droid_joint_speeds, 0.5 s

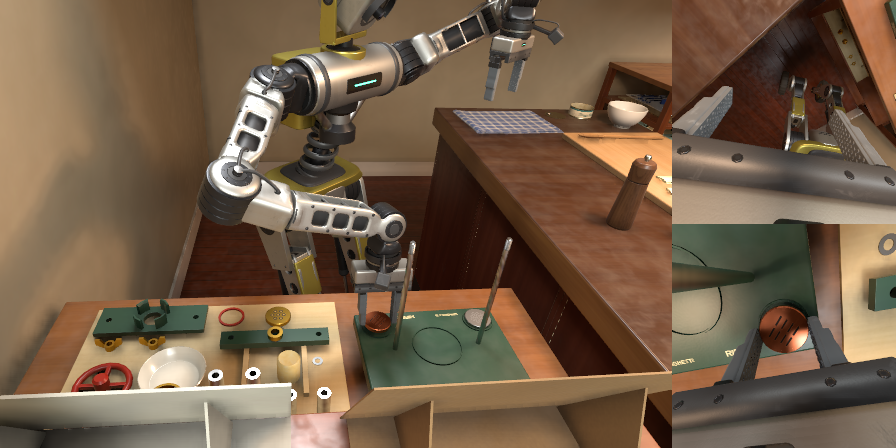R joints 70 54 -98 114 -120 75 -75, 388 -233 56, 12 -9 -99, -62 -79 0, 53. L joints 137 63 -103 119 -57 105 -122, 318 256 411, 0 0 -100, 0 -100 0, 110. Torso joints 430. Base. Camera 775 -802 703, -57 63 -54, 72 69 5

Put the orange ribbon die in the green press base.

[-0.03, -0.02, -0.01, -0.03, -0.03, -0.03, 0.00, 0.57, 0.00, 0.00, 0.00, 0.00, 0.00, 0.00, 0.00, 0.00, 0.000, 0.000, 0.000, 0.000]
